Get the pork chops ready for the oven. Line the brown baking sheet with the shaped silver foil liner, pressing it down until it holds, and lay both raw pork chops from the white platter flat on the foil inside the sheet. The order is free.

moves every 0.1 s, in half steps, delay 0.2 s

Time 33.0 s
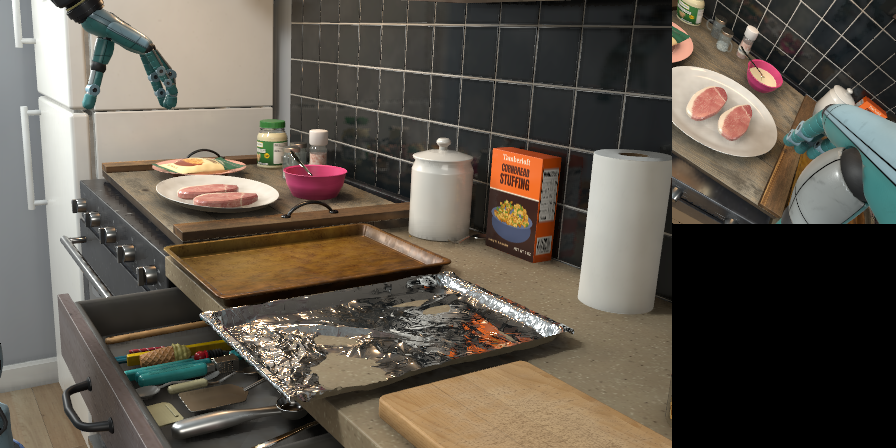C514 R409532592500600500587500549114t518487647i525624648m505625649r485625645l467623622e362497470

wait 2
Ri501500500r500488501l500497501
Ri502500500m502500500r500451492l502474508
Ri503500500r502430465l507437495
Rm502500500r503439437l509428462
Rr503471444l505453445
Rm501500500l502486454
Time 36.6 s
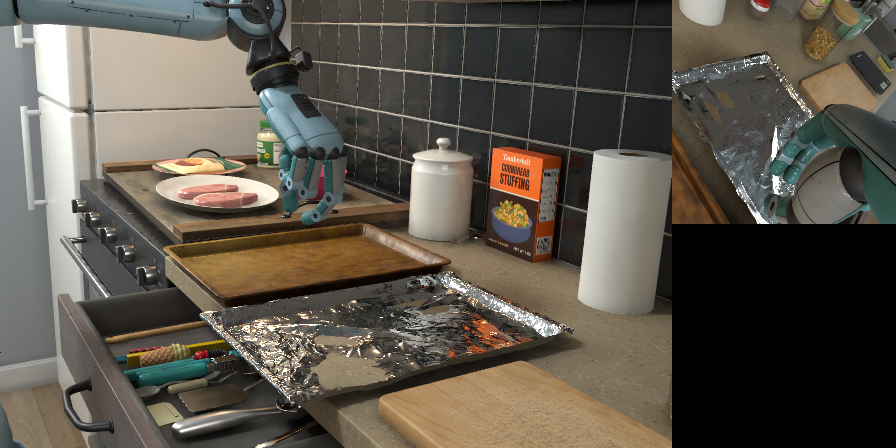C514 R492558501484598513578521441020t518537648i528574649m507575649r488548579l474546571e368496492

hold
hold
R505502498
R525506490500504500500
R550514477502508501500
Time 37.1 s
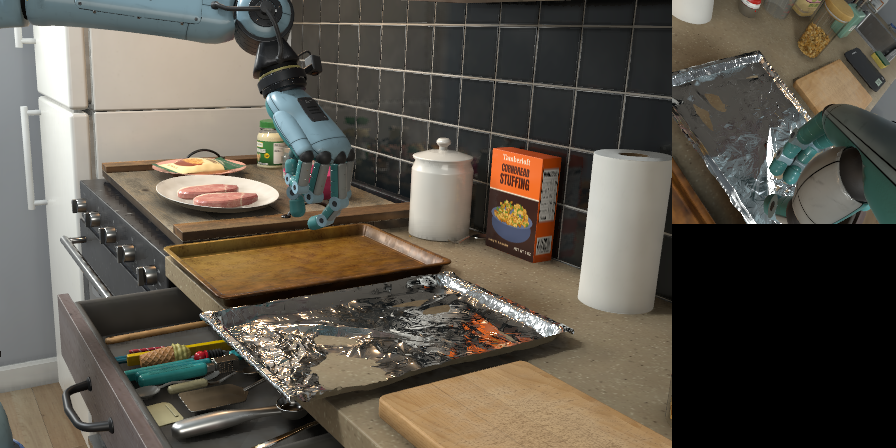C514 R494559500484598513576520439020t518537648i528574649m507575649r488548579l474546571e369496492

R586524458502516501500
R614534445503520504500
R635538433503524504500
R646542429503526504500
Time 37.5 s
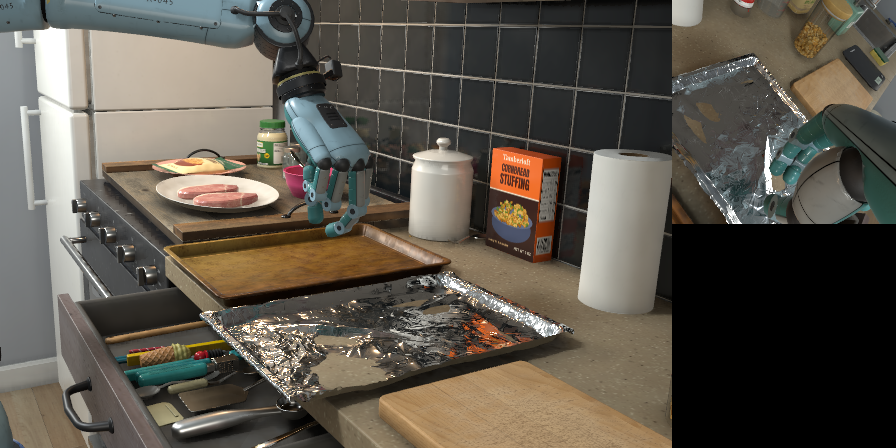C514 R500560497484598514574521436020t518537648i528574649m507575649r488548579l474546571e376496493

R649542426502526501500
R649544426502526501500
R649546426502526501500
R644548428502524501500
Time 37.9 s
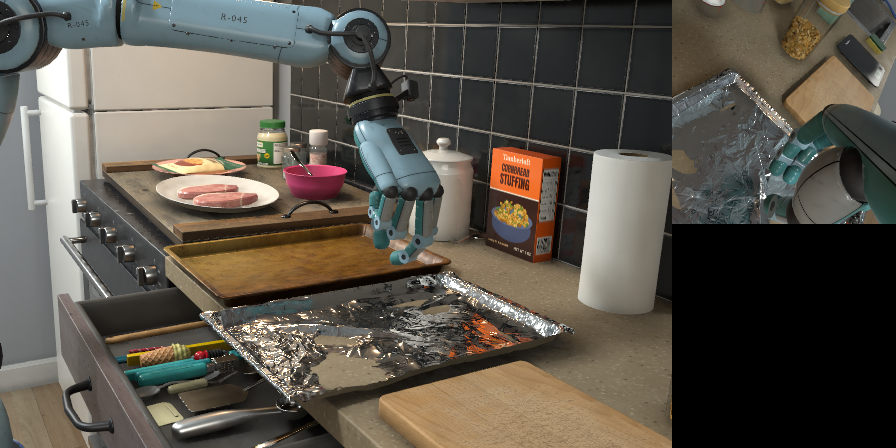C514 R522566487484597518564524427020t518537648i528574649m507575649r488548579l474546571e400500493

R633548434502520501500
R618550442503516499500
R596548455501512498500
R574546464
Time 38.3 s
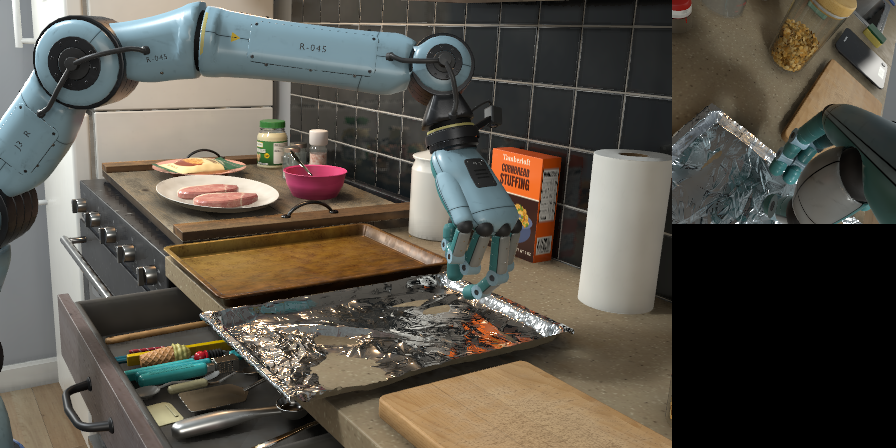C514 R547574474485597521553526419020t518537648i528574649m507575649r488548579l474546571e425510490

R545534479
hold
hold
hold
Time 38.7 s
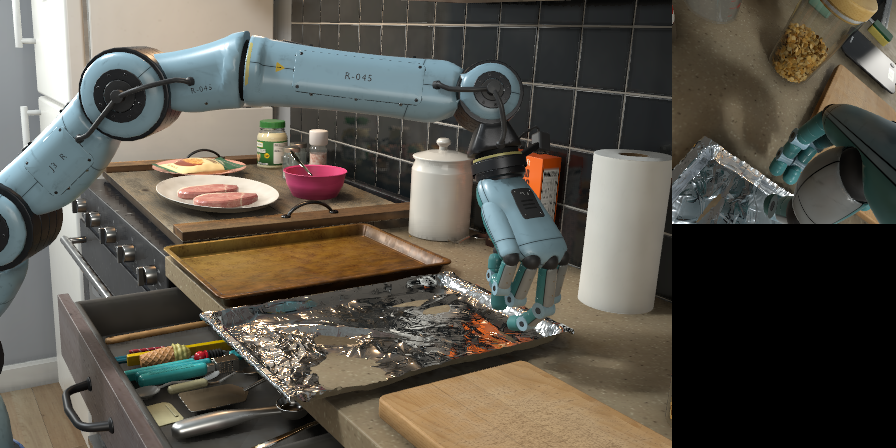C514 R558581469486596522550526417020t518537648i528574649m507575649r488548579l474546571e439519487

hold
hold
R503516499
R504532500500498500500
R504544500
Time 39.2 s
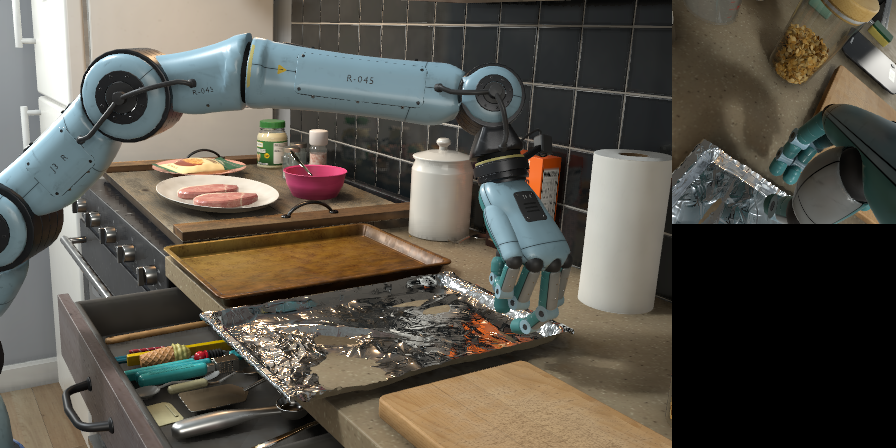C514 R559581469487597522550526417020t518537648i528574649m507575649r488548579l474546571e439520487

R504548500
R502544501
R500542500
R498530499
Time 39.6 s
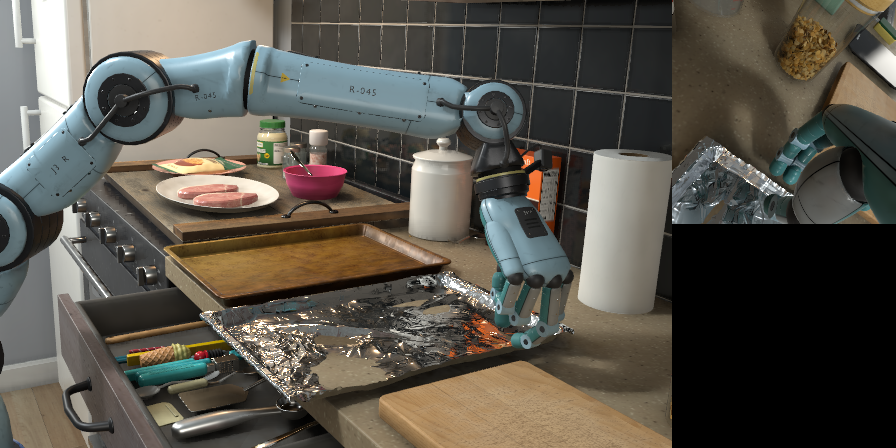C514 R560587469486597522550526418020t518537648i528574649m507575649r488548579l474546571e440520487

hold
hold
Ri500501500
hold
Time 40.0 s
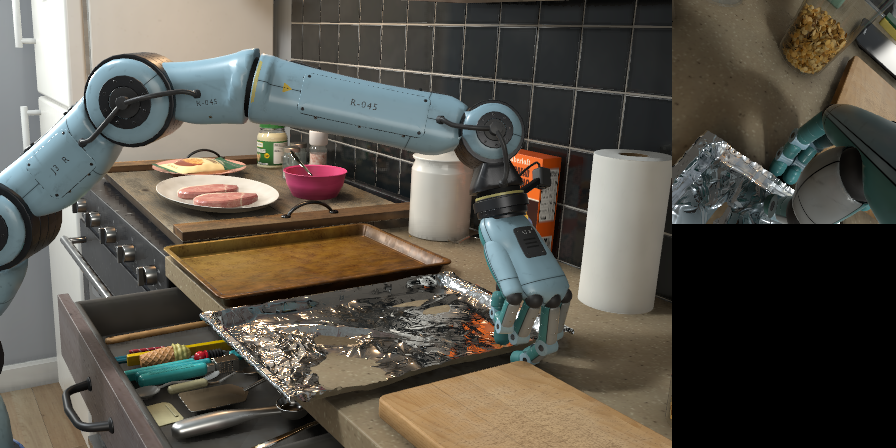C514 R560592469487597522551526418019t518537648i528574649m507575649r488548579l474546571e440521487

hold
R499502502t500503500i500498500m500497500
Rt500504499i500499500m500499500r500500499l501500499
R499500502t501510497i500496499m500496498r500500497l501501497
Rt501517495i499493498m500493497r500500496
R500500500t501518494i499491497m500492497l501500497
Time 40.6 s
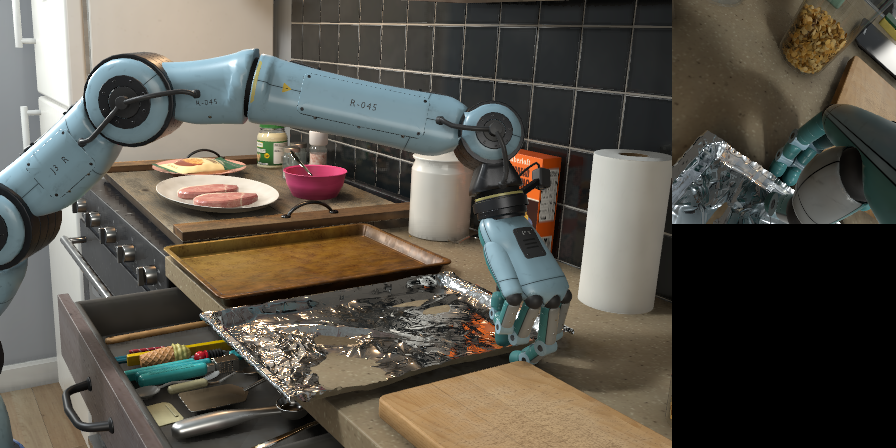C514 R560592469487597522551526418016t518539648i528572649m507573649r488548579l474546571e440521487

Rt501512496i499494498r500500496l501500497
Rt501508497i499494498m499496499
Rr500500497l501501497
Rt501508497m500496498r500501497l500501497
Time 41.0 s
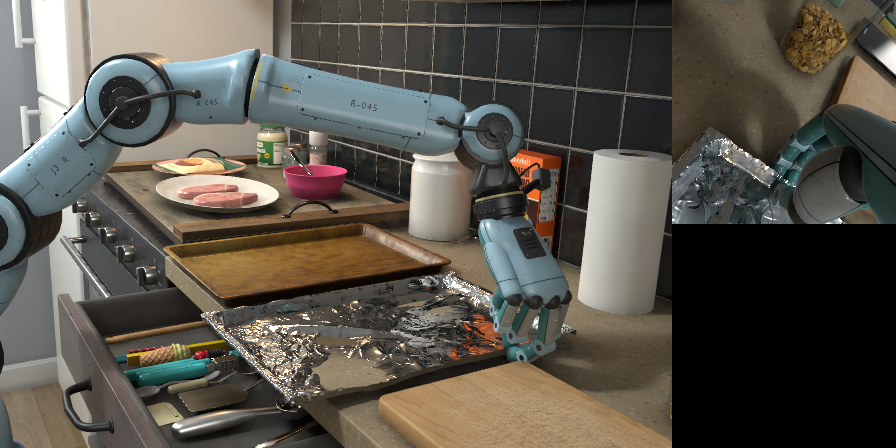C514 R560592469487597522551526418000t519551644i528567647m508567647r488548574l475547567e440521487

Rt501509497i499494498m500495498r500501497
Rr500501497l500500497
Rr500501497l500501497
Ri499493498
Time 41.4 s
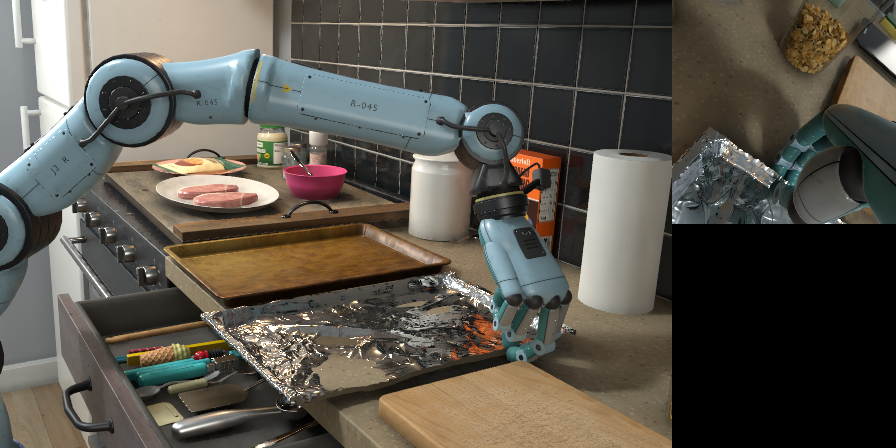C514 R560592469487597522551526418000t519551645i527567647m507567647r488548570l475548564e440521487

Rt501510496r499501498
R500496500m500495498r499502499l500501499
R500476500
R500454500
R500430500
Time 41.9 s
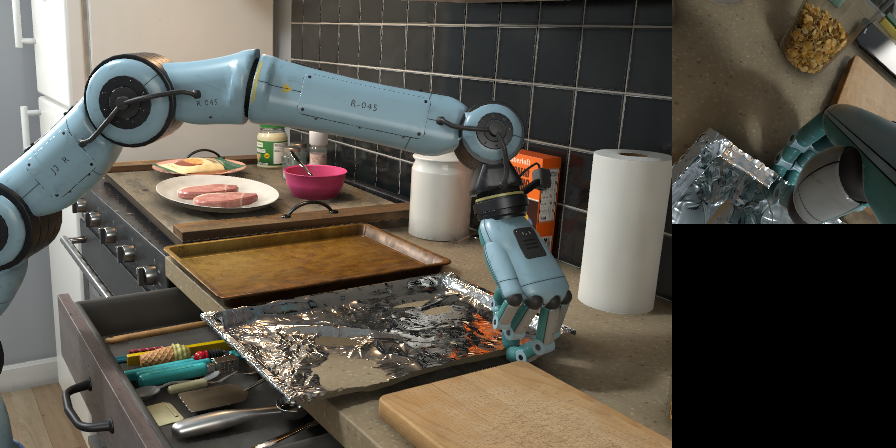C514 R560592469487597522551526418000t519551645i527567648m507567647r488550567l474549561e440521487

R500420500
R500420500
R500428500
R500452500
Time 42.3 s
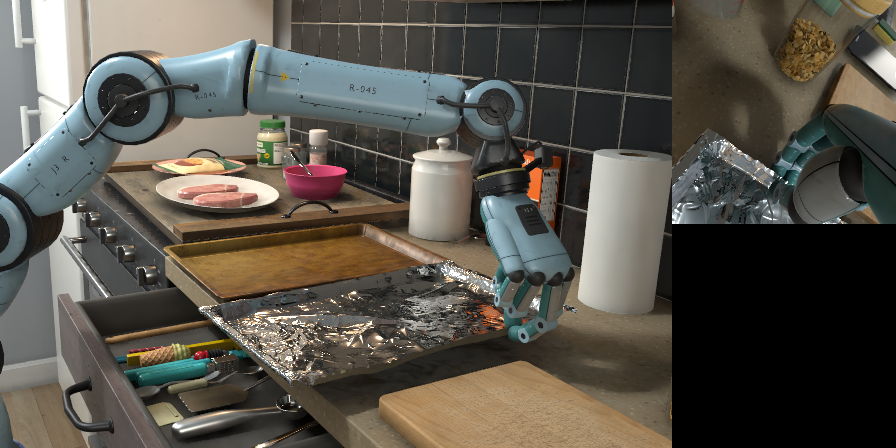C514 R560584469487597522551526418000t519551645i527566648m507567647r488551567l474550560e440520487

hold
hold
hold
hold
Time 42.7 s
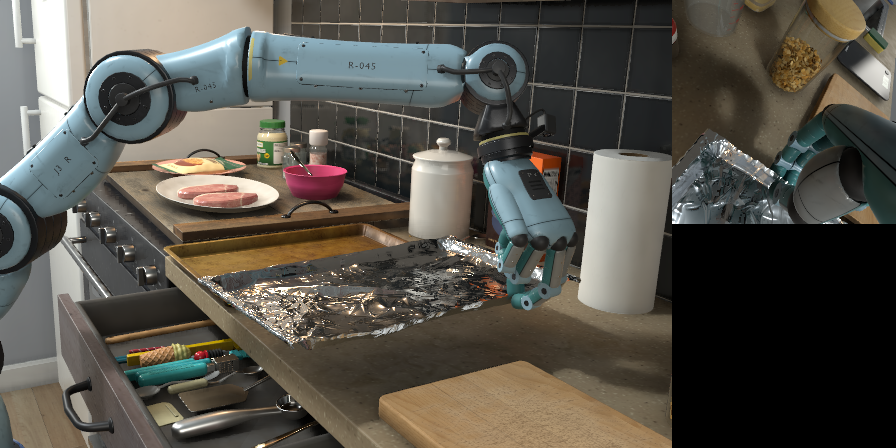C514 R560575469487597522551526418000t519551645i527566648m507567647r488551567l474550560e440520487

hold
R489500524
R479500550
R466498588
R455498614497502501500
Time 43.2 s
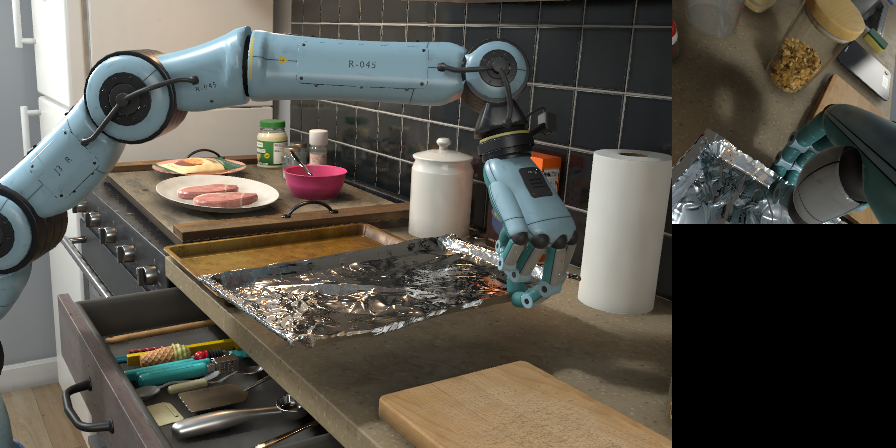C514 R560574469487597522551526418000t519551645i527566648m507567647r488551567l474550560e440520487

R447498632
R443498641
R442498643
R442498643499500502500
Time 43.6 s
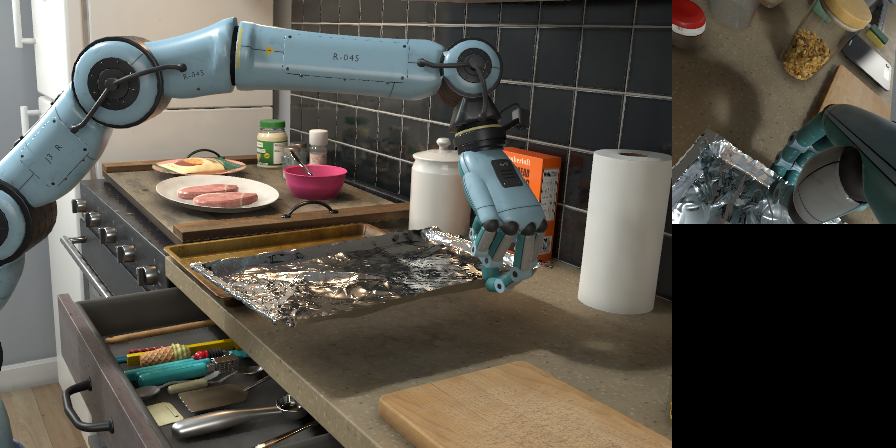C514 R554574485487597521550525417000t519551645i527566648m507567647r488551567l474550560e434515493

R442498643
R441498645499502502500
R441498645
R444500644497502501500
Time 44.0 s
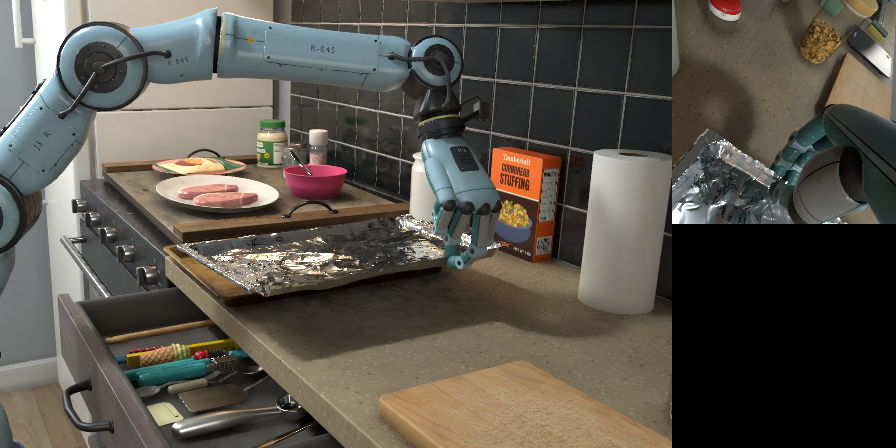C514 R545574507487597520550524417000t519551645i527566648m507567647r488551567l474550560e426511501

R445500636
R450506625
R461516597
R473526567
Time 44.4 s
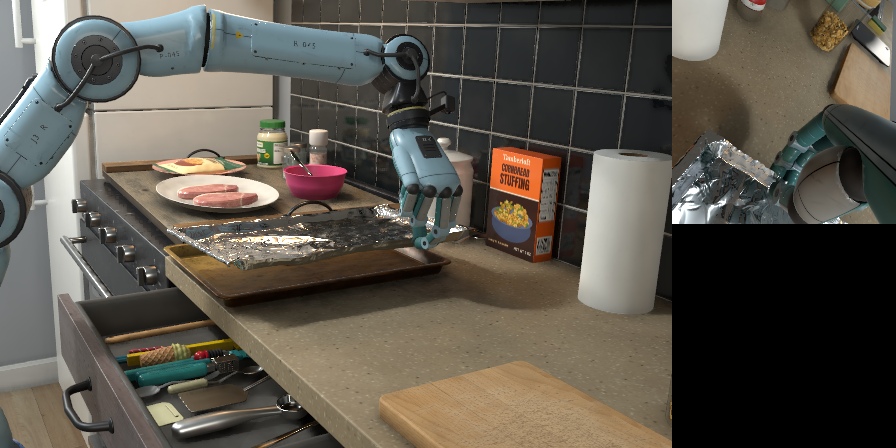C514 R536574529487597519549523416000t519551645i527566648m507567647r488551567l474550560e421510509

R485524537
hold
hold
hold
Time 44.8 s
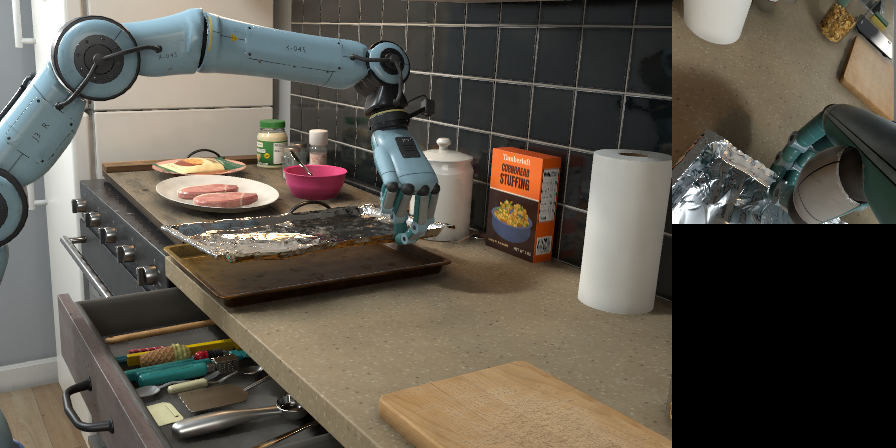C514 R531577542487597519549523416000t519551645i527566648m507567647r488551567l474550560e419510514

hold
hold
R500514500499502502500
R502528501
R502538501497502501500
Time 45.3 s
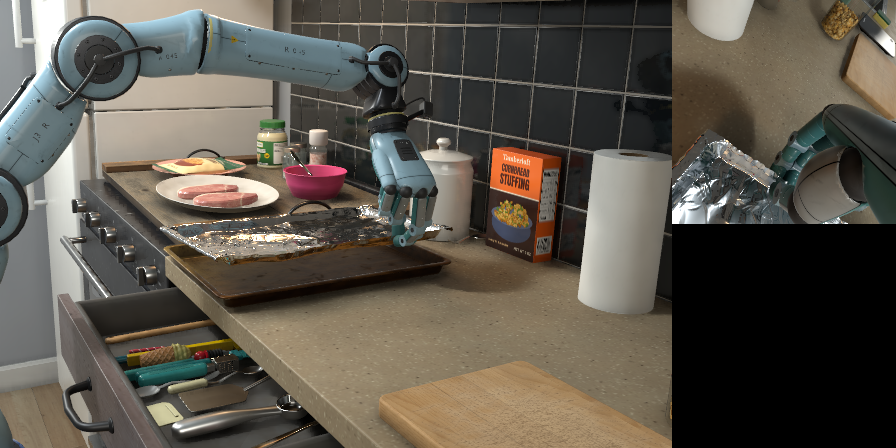C514 R530578543487597519549523416000t519551645i527566648m507567647r488551567l474550560e419510514

R502538501
R500534500m499494497r500501499
R500530500t501508497i499495498m500495498
R500522500t500503499i500498499m500498499r500500499
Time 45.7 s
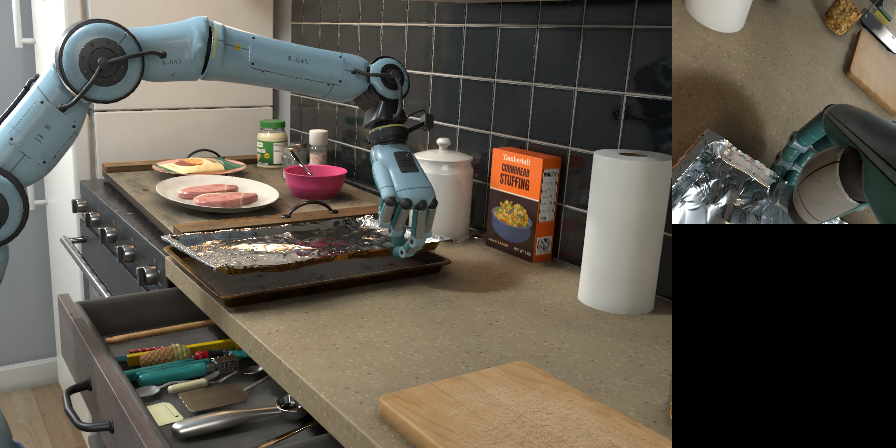C514 R530583543486597518548523415000t519551645i527566648m507567647r488551567l474550560e420511515

Rt500499500i500501500m500501500r500499500
Rm500501500
Rt500499500i500501500m500501500
Rt500499500i500501500m500501500
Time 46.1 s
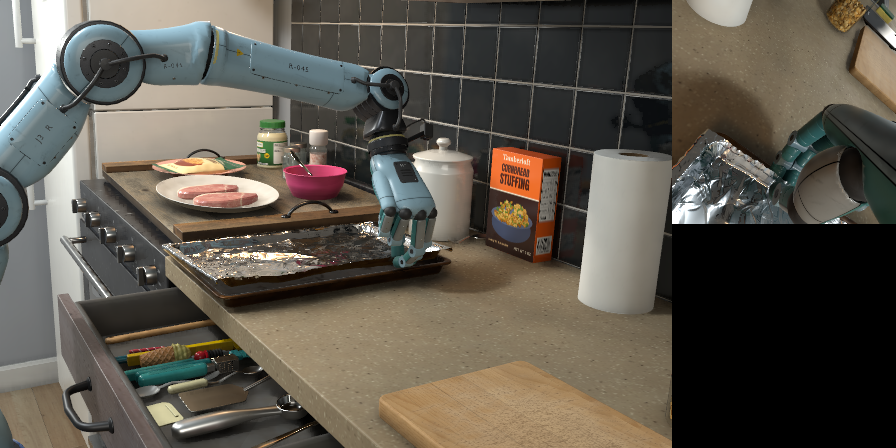C514 R530587543486597518548523415000t519550645i528567648m507568647r488551566l474550560e420511515

Rt500497500i500503500m500503500
Rt500492501i500506500m500506500r500499502l501498502
Rt500490502i500506501m500506501r500498507l501497504
Rt499491502i501506501l500499505
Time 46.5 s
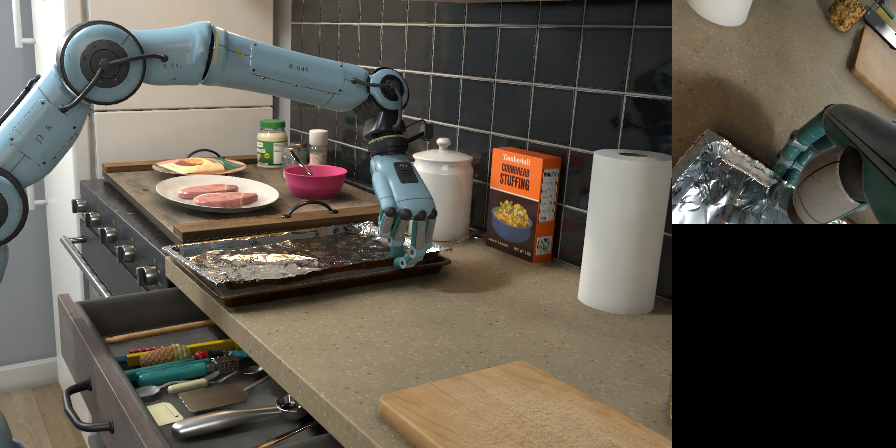C514 R530587543486597518548523415003t519548645i528569648m507569647r488550567l474550560e420511515

R500498500t499494502i501506502l500499504
R500484500t499496501i501506502m500501501r500500502l500501505
R495468502500498500500i501506502m500501501r500500502l501499505
R473464510497486496500t500499500r500500502
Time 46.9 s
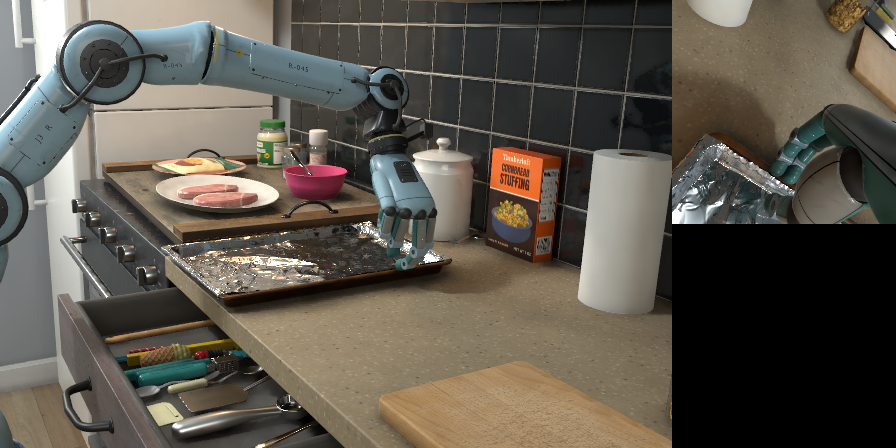C514 R530586543486597518548523415019t518537648i528574649m507575648r488548573l474547566e420511515

R449470520494472495500i500499499r500500502l501499503
R416484533489454490500i500497499r500500502
R394496543488442488500t500499500r500500503
R376500548488432483500
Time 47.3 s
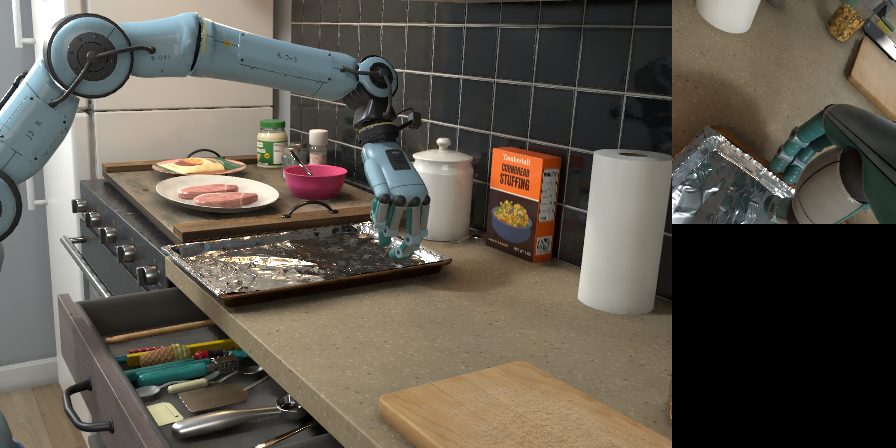C514 R526582545487598515555520419023t518536648i529578650m507576649r488548576l475547570e416509514

R369502549489428481500
R371504548491430482500
R378506542492434483500
R400506535496446485500
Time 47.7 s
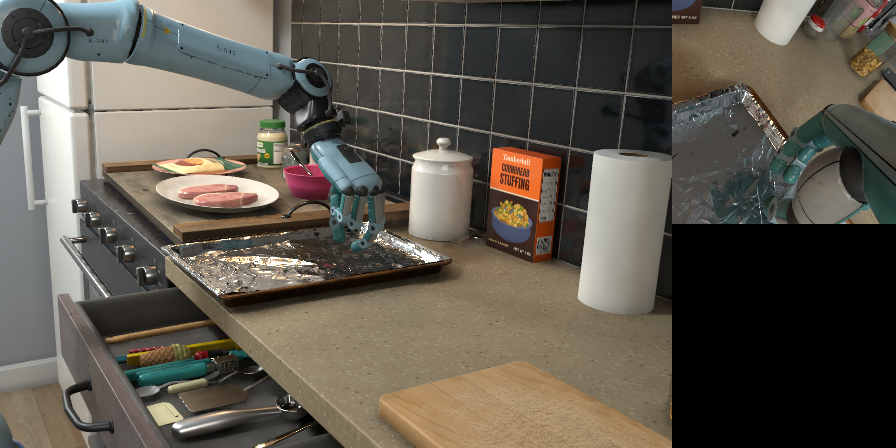C514 R510582551491599505579511439023t518535648i529576649m507576649r488548578l475547571e396502509

R422504525499458488500
R452502517501474494500
hold
hold
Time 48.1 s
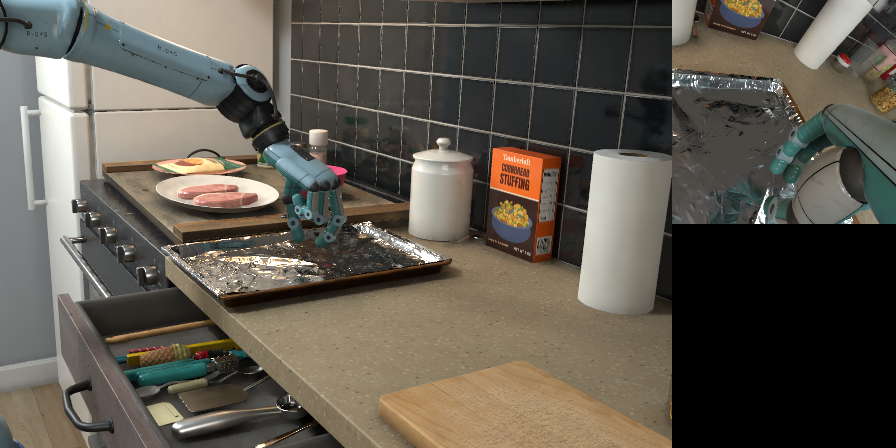C514 R494583557499600500594501467023t518535648i529576649m507576649r488548579l475547571e379499501

hold
hold
R500500500500500500500
R500502500
R500520500
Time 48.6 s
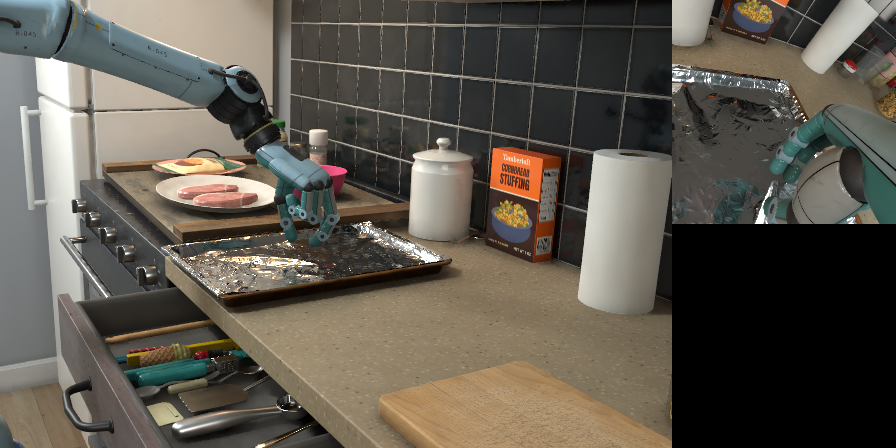C514 R491583558500600500596500472023t518535648i529576649m507576649r488548579l475547571e376499499

R498540499
R498550499
R500548500
R500540500
R501534498
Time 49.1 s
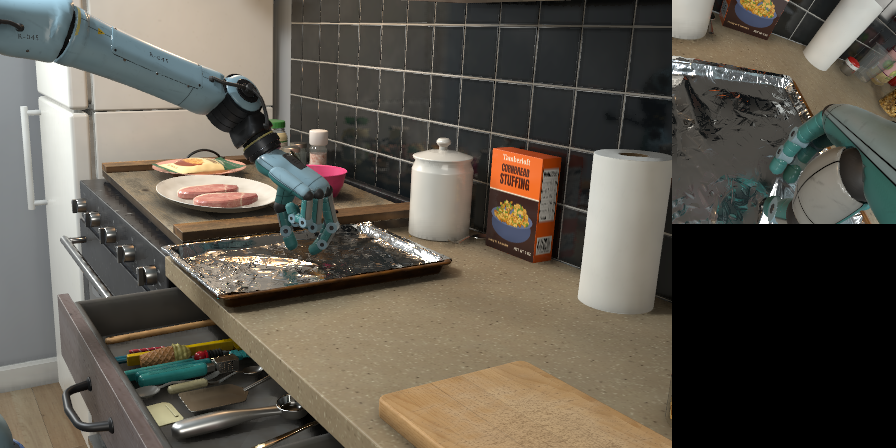C514 R490587558500600500596500473023t518535648i529576649m507576649r488548579l475547571e377499499

R500528500
R500528500
R500528500m500501500
Ri500501500
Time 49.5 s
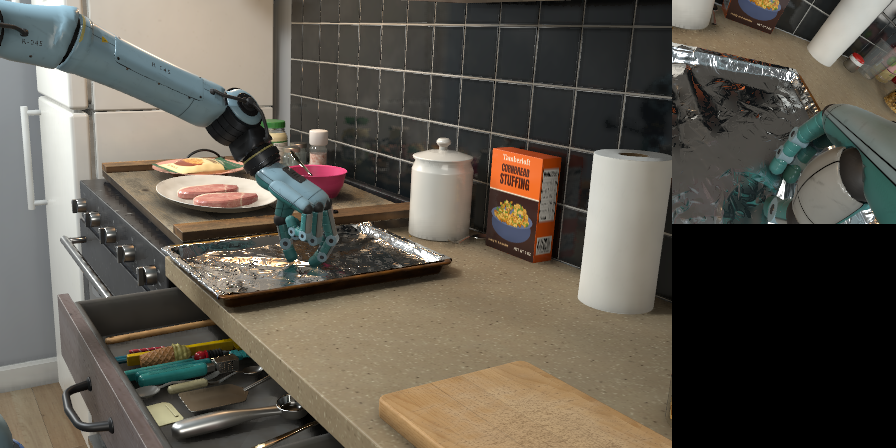C514 R491592558500600500596500473023t517535648i529576649m507576649r488548579l475547571e378500500

hold
Rt502501501
Rt501502500i500499500m500499500l500500499
Rt502506499i499497500m500497499r500500497l500500497
R498524499t502507498l501500498
R498502499t501496501i500508502m500508501l501500499
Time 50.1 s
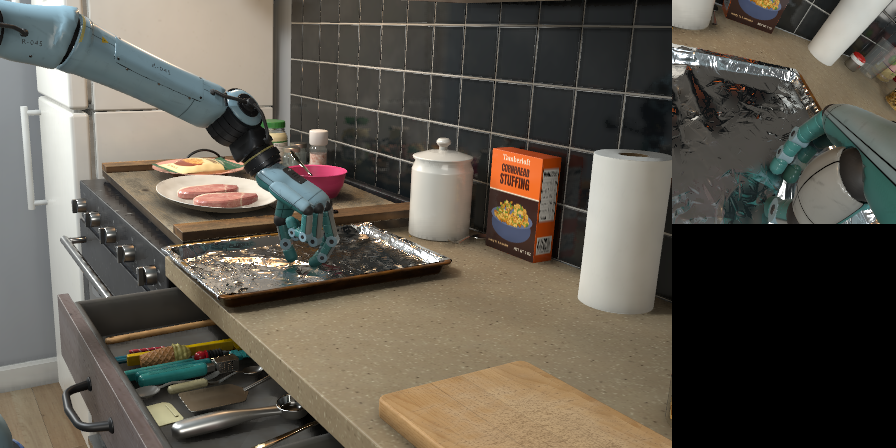C514 R491592558500600501596500473023t517535648i528576649m507576649r488548579l475547571e378500500

R499474497t501475503i501527503m500527504r500500501l500500501
R499436497t501459501i501531502m500542501r500500502l500500502
R500398500t501463499i502539498r500500502
R496374509500492500500i499522497m500520497
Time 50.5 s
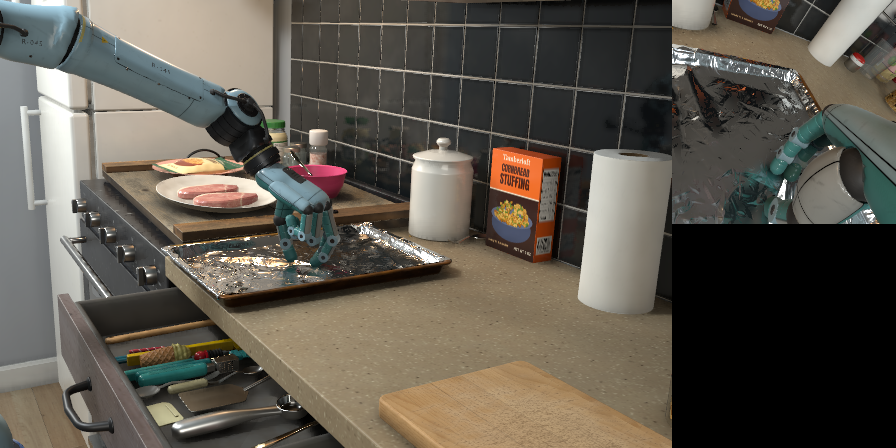C514 R490592558500600500596500473034t517530649i528581650m507583650r488548576l475547569e377500500

R490374522500482500500t500494499i499508498m500503499r500500501
R478390547500462500500i499501500m500500499
R467414571500444500500t500506501i500496500m500496500r500500499l500500499
R458446591500430500500t500501500i500499500m500499500r499500500l501500500
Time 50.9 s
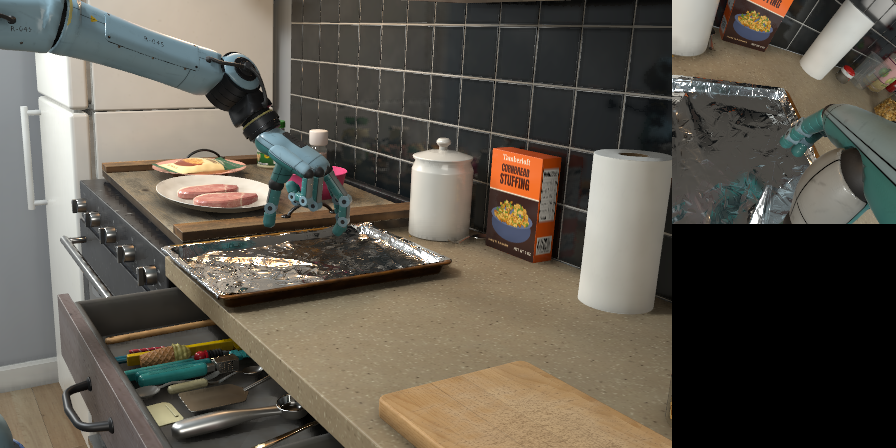C514 R490575559500600500597500476106t518494648i528618649m507617649r488548578l475547571e374498498

R453468600500420500500i499500500m500499501r499500500l501500500
R453484606500418500500t500506501i500497501m500496501r500500499l500500499
R453490606502416501500t500499500i500499500m500501500r501500500l500500501
R452492608502416501500t500501500m500499500l500500501
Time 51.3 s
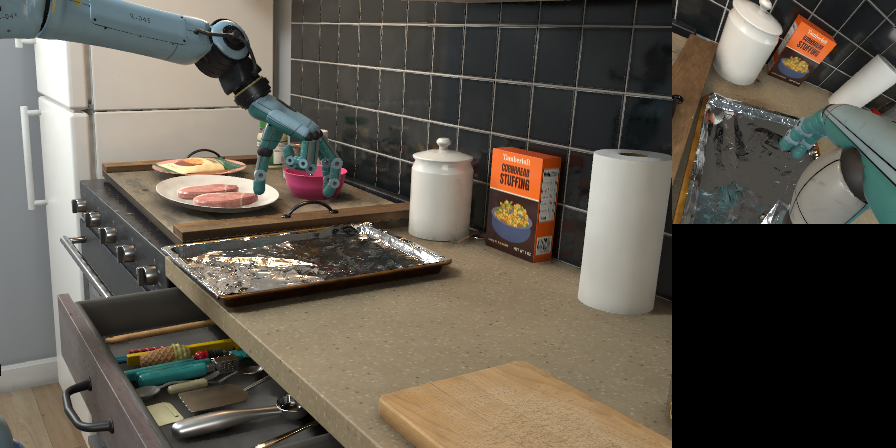C514 R484564571500600499600500509101t518496649i528615649m507615649r488548578l475547571e371497495

R451492605504414502500t500505500i500498500m500498499r500500499l500500499
R450492607504414502500t500513501i500495501m500493500r500500496l501500497
R450494607504416502500i500494501
R452492608504416502500t500494499i500503499m500504500r500500502l500500501
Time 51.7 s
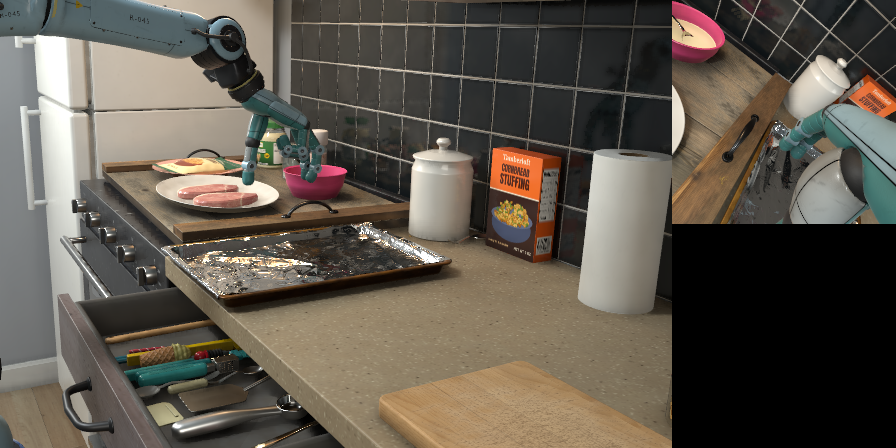C514 R478563585500600498588501547098t518497649i528614649m507614649r489548578l475547571e372497497

R452494608504416502500t500489498r500500502
R452494608504414502500r500500503
R452494608504416502500
R453494604504418502500
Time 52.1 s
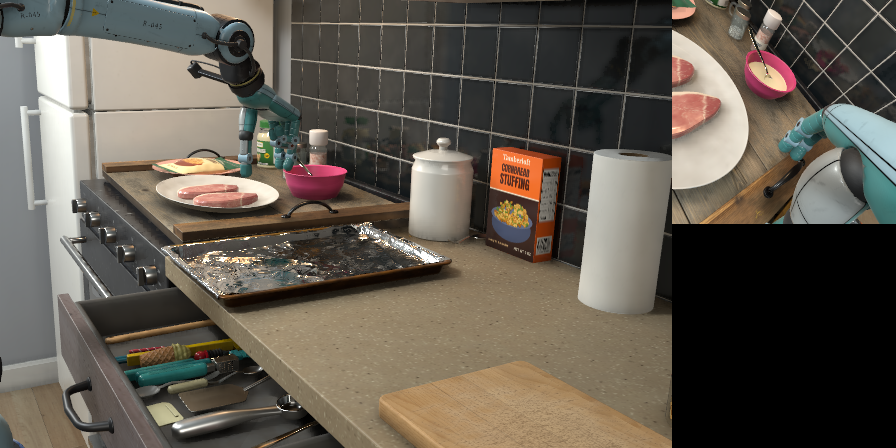C514 R469561604500600498554501584093t518501649i528613649m507612649r489548577l475547570e377497502

R456496599503422504500
R461496583503434504500
R469498565503448504500
R481498540
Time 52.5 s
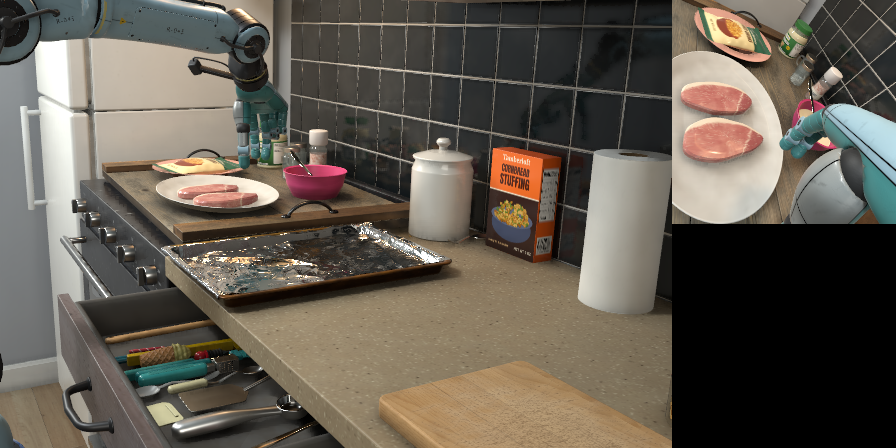C514 R462560619501600499517501599099t518497648i528615649m507614649r489548578l474547571e386499512

R490500522501484503500
hold
R499500502
hold
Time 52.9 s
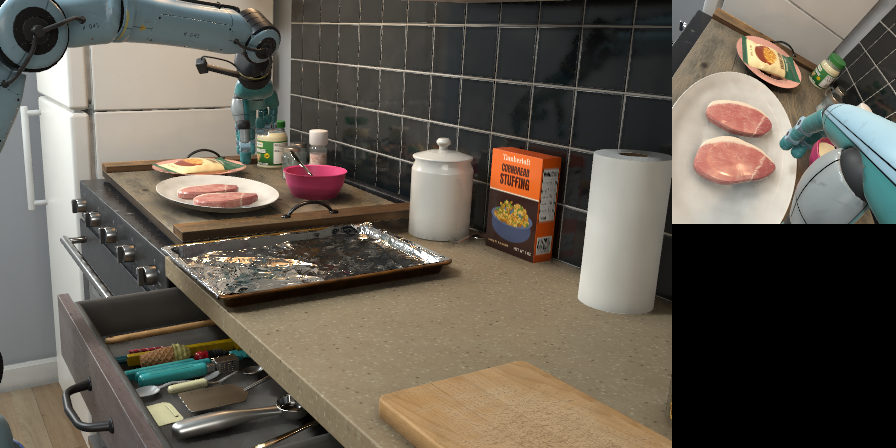C514 R458560629501600500489500599099t518497648i528615649m507614649r489548578l474547571e391502519

hold
Rm500499500
Rt500497500i497503500m499486499
Rt500494500i494504500m498453479
Rt500492500i492504501m499444457
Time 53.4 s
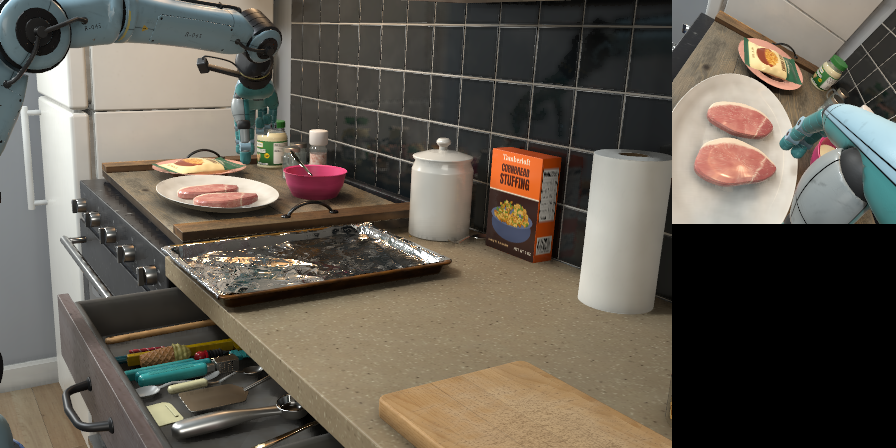C514 R457559629500600500489500599099t518497648i528615649m507614649r489548578l474547571e392502519

Rt500493499i493506499m501456444
R500500500
hold
Rm501499495
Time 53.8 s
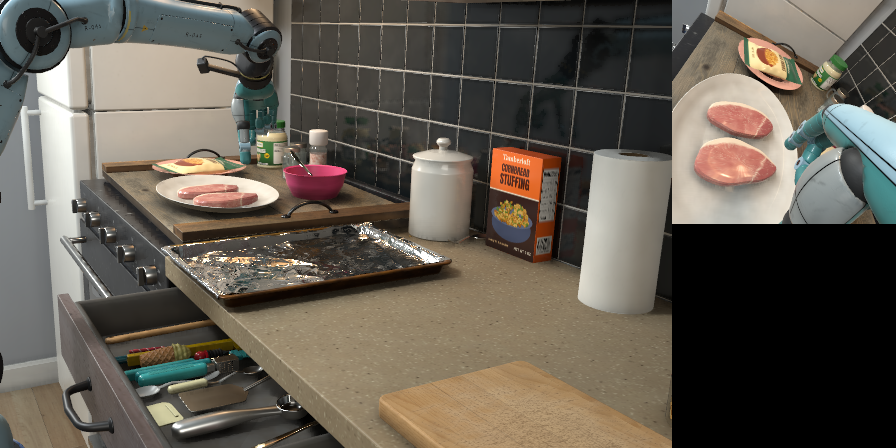C514 R458560629500600500489500599082t518489647i520621649m506556608r489548578l474547571e392502519

Rm500500498
hold
hold
hold
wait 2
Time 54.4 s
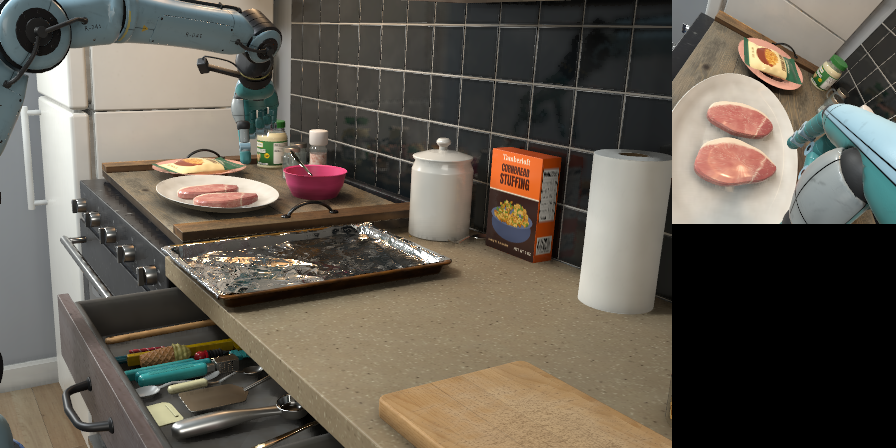C514 R458560629500600500489500599082t518487647i518623648m507552589r489548578l474547571e392502519

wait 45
R488514512500488500500t500507501i499494501
R474530527500474500500t500510501i499490501
R455554549500454500500t500512501i500488501
R442570561500442500500t500511500i500494500
R442576561502442501500t500505500i500495500
R451578552502452501500t500501500i500499500
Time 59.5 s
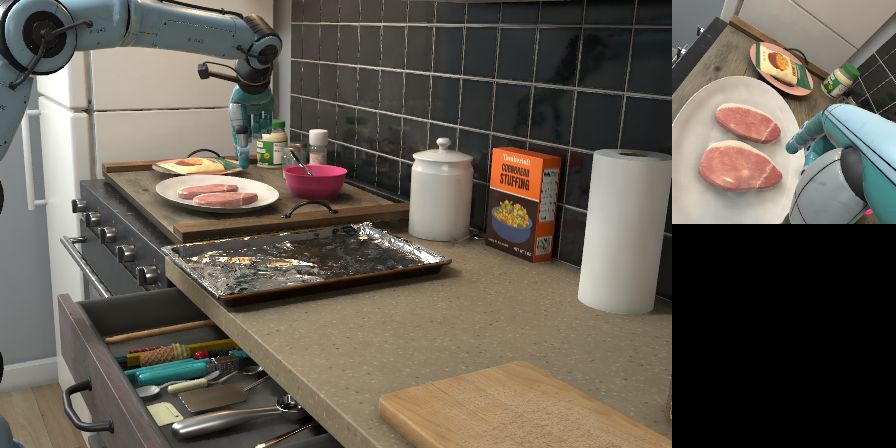C514 R455562631500600500481500598070t518495648i518615649m507552589r489548578l474547571e393503522

R469574534501468503500t500506501i500492501m500500499
R483570518t500502500i500498500m501500500
R495562506t500504500i500497500
R497554501500498500500t500508500i500493500m500500497r499501498l501500498
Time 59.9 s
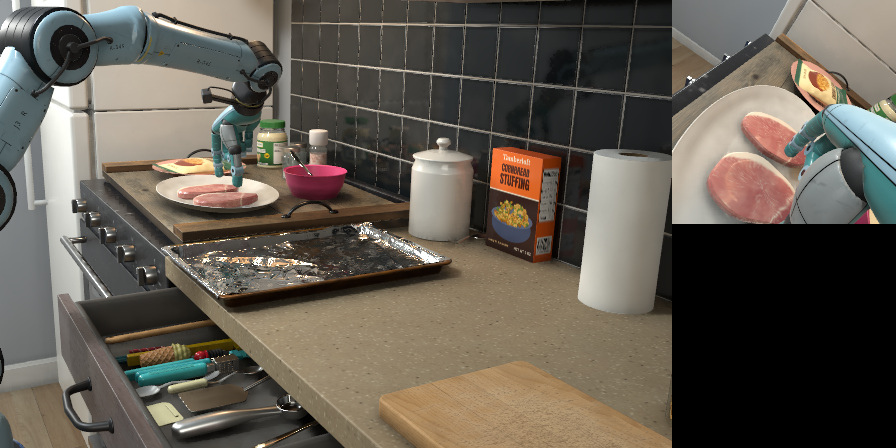C514 R447574640501600500453500589061t518502648i518609649m507552589r489548578l474547571e398508531

R498538499t500499500i500501500m499500500r499500501l501500500
hold
Rt500494500i500506500m500500502l500500501
hold
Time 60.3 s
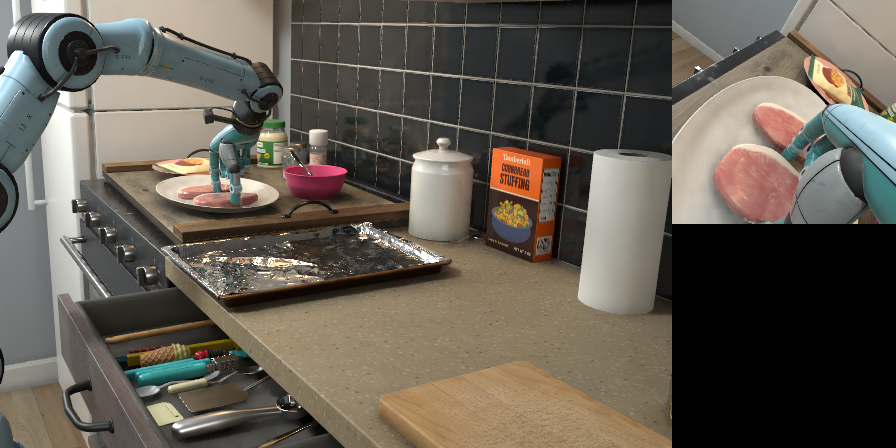C514 R446584642500600500449500586050t518509648i518602650m507552587r488548577l475547570e399509533

Ri500504499
hold
R500502500
R500508500t500501500
R500514500t500500499i500498500
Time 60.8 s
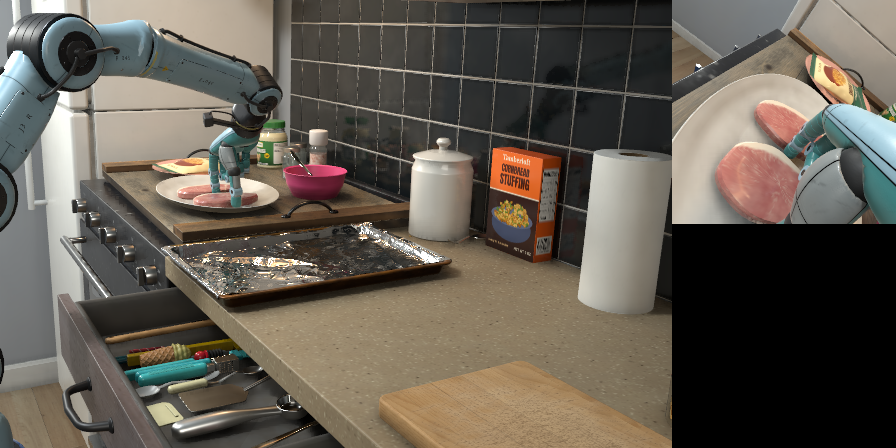C514 R445585642500600500449500586058t518503648i518607649m507552588r488548579l475547571e399509533

R500518500t500503499i500494500
R500520500t500506500i500490496
R500524500t500509498i500488490
R500530500t500513492i501487485
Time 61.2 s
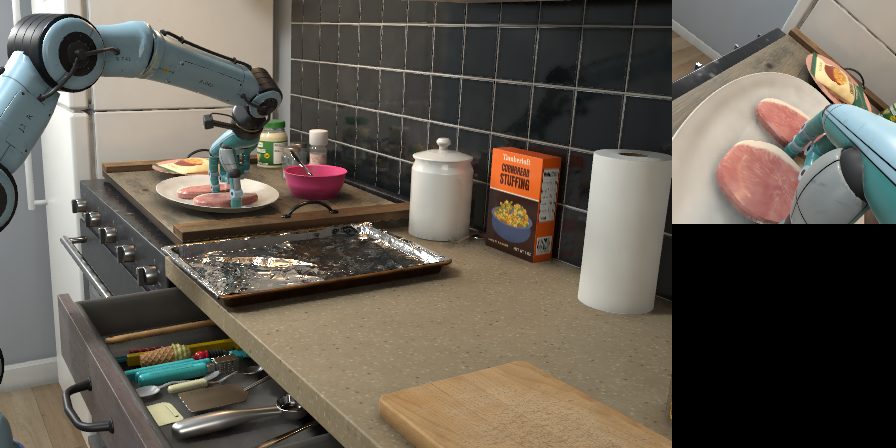C514 R446586642500600500449500586057t518504648i518606649m507552588r488548579l475547571e399509533

R500534500t500514487i502489485
R499538502t500513486i502489490
Rt500511494i500495499r500500499
R497520501t501518495i502486494m500500497r500501497l500500498
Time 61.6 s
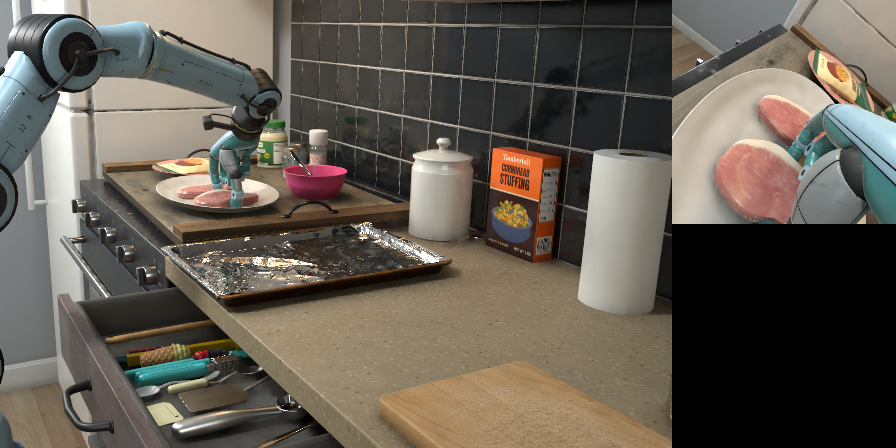C514 R446588641501600498449502586042t518513641i518593634m507552588r488548579l475547571e399510534

Rt502525494i504479490m500500496r500500496l501500497
Rt503528492i505476488
Rt503524490m500500496r500500497l501501497
Rt504518490i502486495m500500496r500500497l501501497
